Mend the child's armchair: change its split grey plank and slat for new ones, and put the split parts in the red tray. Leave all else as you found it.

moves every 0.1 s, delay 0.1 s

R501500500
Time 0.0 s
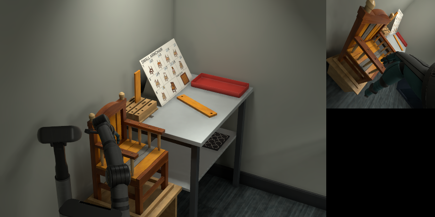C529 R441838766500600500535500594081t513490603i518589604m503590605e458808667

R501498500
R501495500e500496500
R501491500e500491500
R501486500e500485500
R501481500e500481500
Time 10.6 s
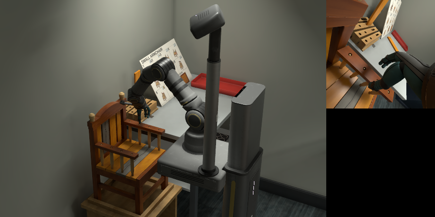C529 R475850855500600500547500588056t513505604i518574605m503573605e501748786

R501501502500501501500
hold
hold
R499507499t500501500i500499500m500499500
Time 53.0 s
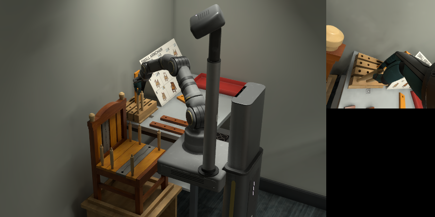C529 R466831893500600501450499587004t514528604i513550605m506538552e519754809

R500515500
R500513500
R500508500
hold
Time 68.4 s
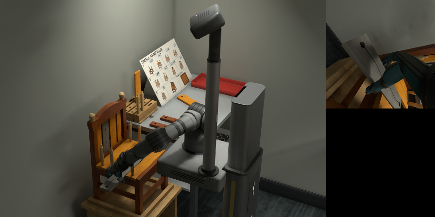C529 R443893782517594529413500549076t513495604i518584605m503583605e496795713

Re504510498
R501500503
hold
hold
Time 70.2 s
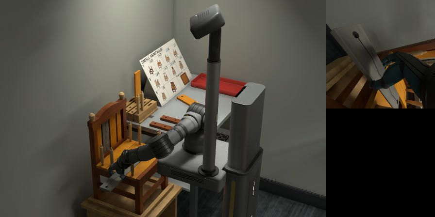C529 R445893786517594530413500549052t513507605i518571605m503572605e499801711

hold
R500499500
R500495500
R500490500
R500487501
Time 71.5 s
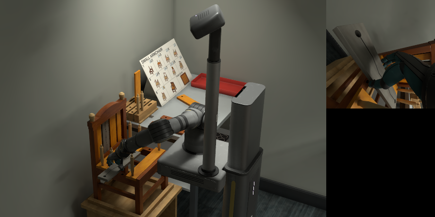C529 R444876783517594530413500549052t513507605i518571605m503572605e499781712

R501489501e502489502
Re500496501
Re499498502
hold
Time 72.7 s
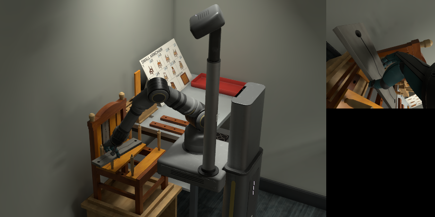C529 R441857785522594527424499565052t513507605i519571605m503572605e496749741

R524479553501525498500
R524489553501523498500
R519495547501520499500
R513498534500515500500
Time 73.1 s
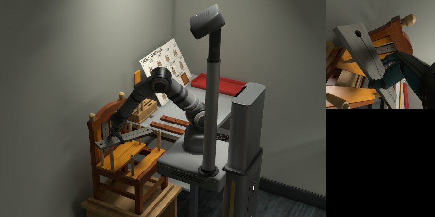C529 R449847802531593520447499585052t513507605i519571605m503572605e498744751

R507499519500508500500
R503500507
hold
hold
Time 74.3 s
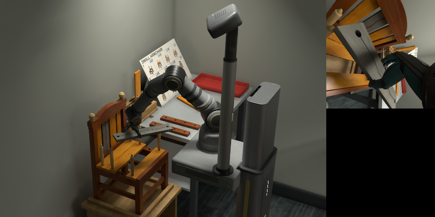C529 R472847814534593516460499592052t513507605i519571605m503572605e513745757

B477484497
B490492499
B498493500
B501488500
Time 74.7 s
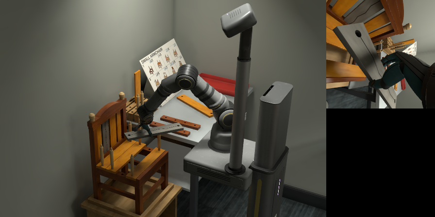C529 R482847816534593515461499592052t513507605i519571605m503572605e525745759

B501479500
B500471500
B499463500
B499456499
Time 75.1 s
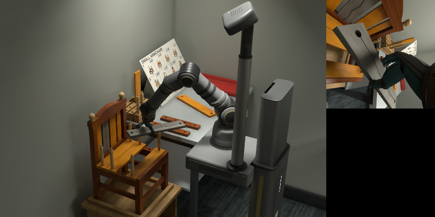C529 R486847824534593515461499592052t513507605i519571605m503572605e529745766

B500450499
B500444499
B500438500
B499433500
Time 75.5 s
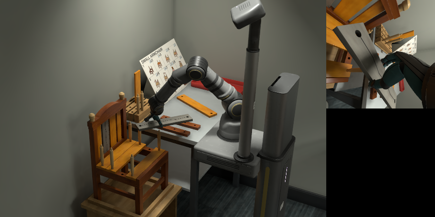C529 R496847842534593515461499592052t513507605i519571605m503572605e538745783

B499429499
B499426499
B500424499
Rt502538490i498473495m501485497 B499423499
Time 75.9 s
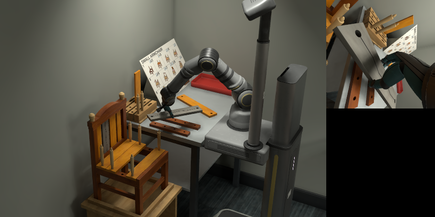C529 R511847867534593515461499592052t513507605i519571605m503572605e552745807

B499422499
B499422500
B500424500
B500426499
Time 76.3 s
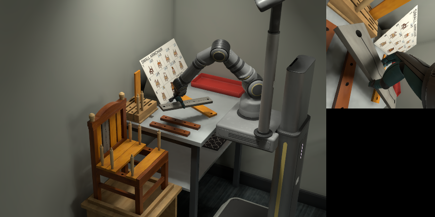C529 R527847895534593515461499592052t513507605i517571605m504572605e568745834

B499429499
B499433499
B499438499
B500443500
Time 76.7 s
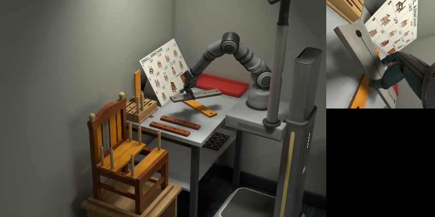C529 R541847919534593515461499592052t513507605i517571605m504572605e582745860

B500448500
B500455500
B499462499
B499470500
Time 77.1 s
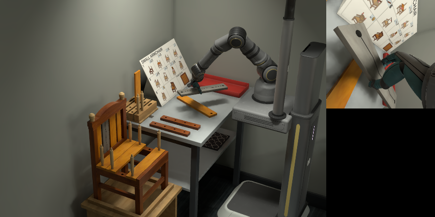C529 R551847937534593515462499592052t513507605i517571605m504572605e593745878

B500478500
Rt501539490i500474495 B500486500
hold
hold
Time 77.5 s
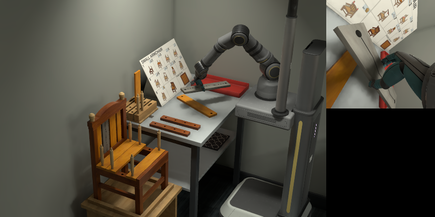C529 R555847944534593515462499592052t513507605i518571605m504572605e598745887

hold
hold
hold
R504501513500505500500
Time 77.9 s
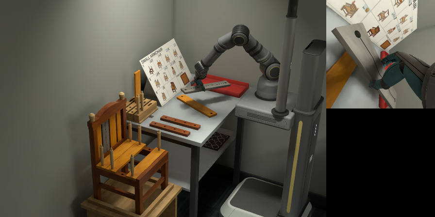C529 R555847944534593515462499592052t512507605i518571605m504572605e598745887

R509504526500510500500
R515507542500517499500
R519509551500521499500
R521510558500524499500
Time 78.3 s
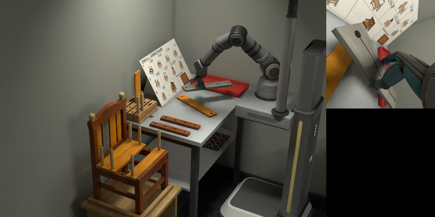C529 R558849953536593510475499597052t512507605i518571605m504572605e596747890

R523510561500525499500t504539490
R524510561500525499500
R525510561500525499500
R526510560500525500500
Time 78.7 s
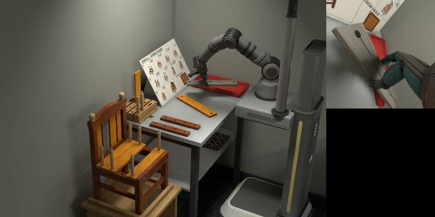C529 R566853974539592498505500600052t512507605i518571605m504572605e590756903

R528509560500525500500
R529508557500524500500
R529508554500523500500
R525507545500519500500
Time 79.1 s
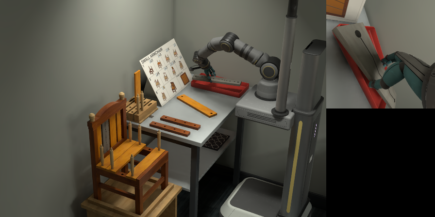C529 R576856995537592486535500594052t513507605i518571605m504572605e589767920

R521505535500515500500
R512502520500508500500
R506500509500504500500
hold
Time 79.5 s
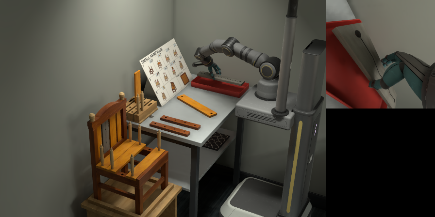C529 R582858999534592479551501586052t513507605i518571605m504572605e593779932

hold
hold
R500508500501499499500
R500517500t504539490
R500523500
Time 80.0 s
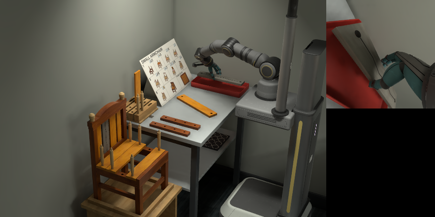C529 R583860999534592480551500586052t513507605i518571605m504572605e593779932

R499522500501499499500
R500519500
R500516500
R501515500
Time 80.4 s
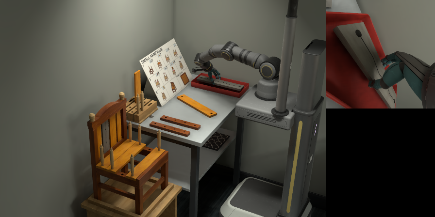C529 R582867999535592481550498586052t514507605i518571605m504572605e592786933

R500513500
R500509500
hold
hold
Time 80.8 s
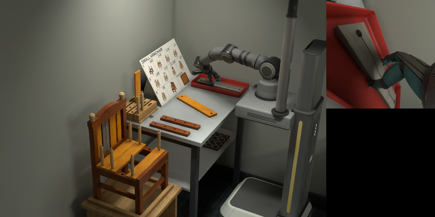C529 R582871999536592481550498586052t514507605i518571605m504572605e593789933

Rt502530494i499480497m500489498
Rt501511500i500493500m500496500
R501500500t500499500i500501500m500501500
R501498500t500499500
R501487500t500499500i500503500m500502500
R499474498499501501500t500499500i500503500m500503500
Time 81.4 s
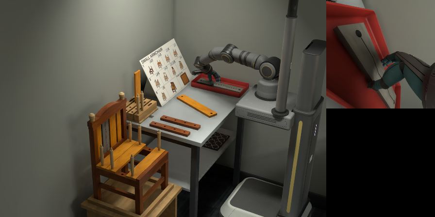C529 R583871999536592481550498587056t514504605i517572605m504573606e592789933

R495462491501503502500t500495499i500506500m500506500
R490459480502506504500t500491499i500510500m500511500
R481466462504509506500t499491500i500509500
R474477446505512509500t499495500i500505500m500505500
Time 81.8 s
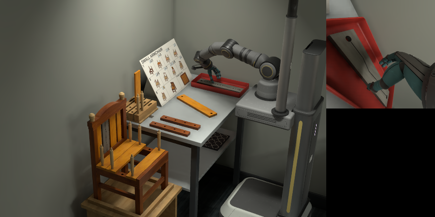C529 R581861999533593481553499585067t514500604i517579606m504579606e591779930

R468489435507512510500t499499500i501500500m500500499
R467496432508512510500t500502500i500499500m500499500e491473460
R467501431508512509500t500501500i500499500
R468504431507511508500
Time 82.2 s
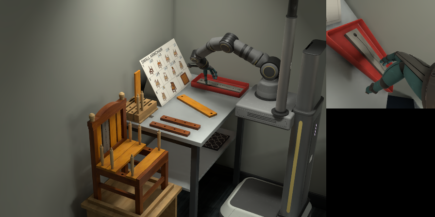C529 R570855983519597485564499577075t513495604i518583605m504583605e588766916

R467506431507510508500
R468508432507509507500
R469509435507508507500
R472509440506507506500
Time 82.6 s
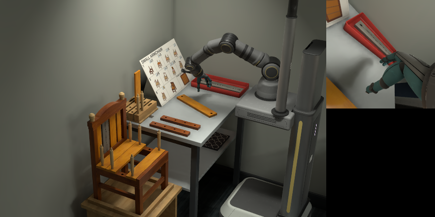C529 R559857958508599493573499568075t513496604i518583605m504583606e586762902

R477508451505506505500
R483506463503505503500
R490504479
R496502491500501501500
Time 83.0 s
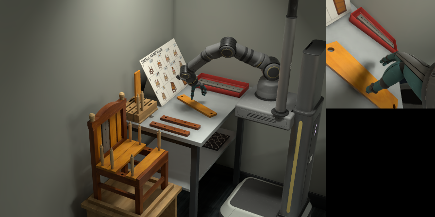C529 R550860940501600500579499562075t513496604i518583605m504583606e584764892

hold
hold
hold
R499508501
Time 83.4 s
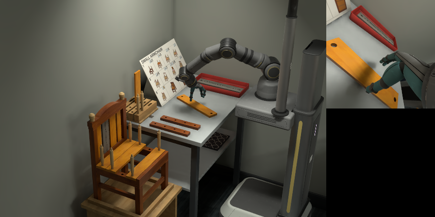C529 R549860937500600500579500561075t513496604i518583605m504583606e584764891

R499517502
R499522502
R500520502
R500518501
